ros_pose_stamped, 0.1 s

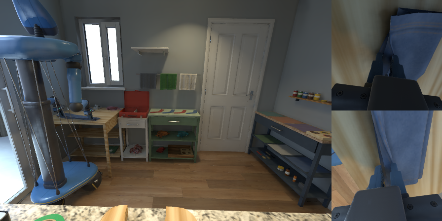R 330 -148 787, 29 -2 -96, 96 -7 29, 18. L 405 268 788, 29 -3 -96, 94 -19 29, 18. Base. Camera -1150 -1087 1319, 96 4 -26, 5 -100 2
right_pose: {position: {x: 0.3295, y: -0.1485, z: 0.7870}, orientation: {x: 0.725, y: 0.673, z: 0.098, w: 0.107}}
right_gripper: {position: 0.0175}
left_pose: {position: {x: 0.4049, y: 0.2685, z: 0.7878}, orientation: {x: 0.765, y: 0.627, z: 0.105, w: 0.103}}
left_gripper: {position: 0.0177}
base: {forward: 0.0000, left: 0.0000, turn_left: 0.000}

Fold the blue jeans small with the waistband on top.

right_pose: {position: {x: 0.3148, y: -0.1480, z: 0.7863}, orientation: {x: 0.729, y: 0.677, z: 0.070, w: 0.074}}
left_pose: {position: {x: 0.3900, y: 0.2690, z: 0.7877}, orientation: {x: 0.769, y: 0.631, z: 0.074, w: 0.071}}
base: {forward: -0.0001, left: 0.0000, turn_left: 0.000}
